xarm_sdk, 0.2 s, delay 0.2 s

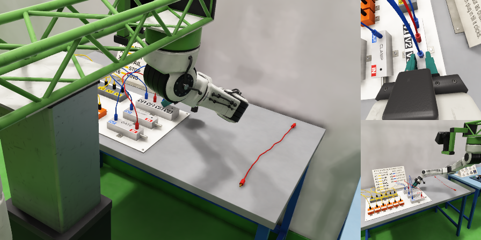R 875 323 913, 0 73 -68, 100 -1 0, 26. Base. Camera -507 -481 1813, 75 39 -53, 51 -86 8
arm.set_servo_cartesian([875.4, 322.6, 912.6, -179.8, -46.8, 89.5])
arm.set_gripper_position(231)
base.move(0.0, 0.0, 0.0)

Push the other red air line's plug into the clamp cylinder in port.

arm.set_servo_cartesian([875.3, 286.8, 945.1, -179.8, -46.8, 89.5])
base.move(-0.1, 0.0, 0.0)
